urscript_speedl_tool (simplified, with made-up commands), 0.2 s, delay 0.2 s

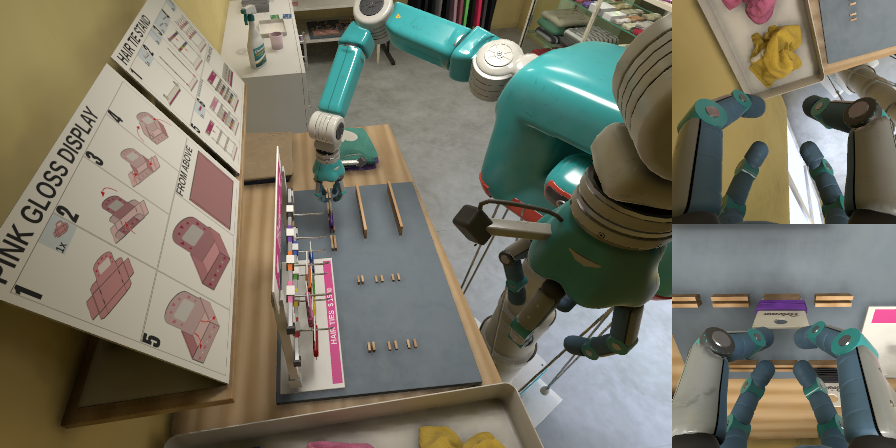R -37 711 795, 0 100 0, -65 0 -76, 26, tips 0 -20 123, 20 0 123, 0 20 123, -20 0 123. L 179 309 176, 0 100 0, -57 0 82, 42, tips 0 28 123, 28 0 123, 0 -28 123, -28 0 123. Base. Camera 861, -2 72 69, 100 3 0

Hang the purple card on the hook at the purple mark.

right: speedl(in_tool([-0.003, -0.001, 0.005, 0.00, 0.00, 0.00]), a=5)
right: rq_move(203)
right: set_thumb([0.000, 0.000, 0.000])
right: set_index([0.000, 0.000, 0.000])
right: set_middle([0.000, 0.000, 0.000])
right: set_ring([0.000, 0.000, 0.000])
left: speedl(in_tool([0.000, 0.000, 0.000, 0.00, 0.00, 0.00]), a=5)
left: rq_move(170)
left: set_thumb([0.000, 0.000, 0.000])
left: set_index([0.000, 0.000, 0.000])
left: set_middle([0.000, 0.000, 0.000])
left: set_ring([0.000, 0.000, 0.000])
set_base([0.000, 0.000, 0.00])
